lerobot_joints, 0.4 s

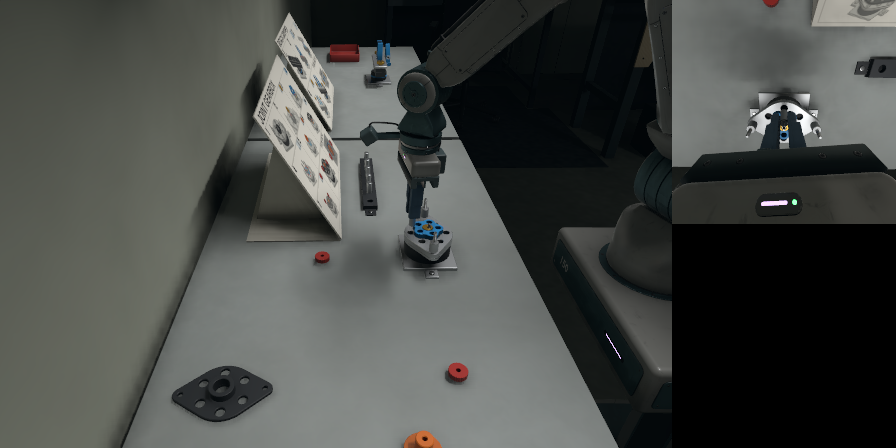R joints -17 21 -37 122 19 43 -39, 453 -106 102, 1 0 -100, 12 -99 0, 10. Torso joints 482. Camera 572 650 563, 2 -84 -55, -100 -2 -1
{"j1.pos": -16.8, "j2.pos": 20.6, "j3.pos": -37.3, "j4.pos": 121.9, "j5.pos": 18.6, "j6.pos": 42.6, "j7.pos": -39.3, "grip.pos": 10, "t1.pos": 482.0}

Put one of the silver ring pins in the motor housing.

{"j1.pos": -15.9, "j2.pos": 21.8, "j3.pos": -36.4, "j4.pos": 122.2, "j5.pos": 19.7, "j6.pos": 41.4, "j7.pos": -40.3, "grip.pos": 0, "t1.pos": 482.0}
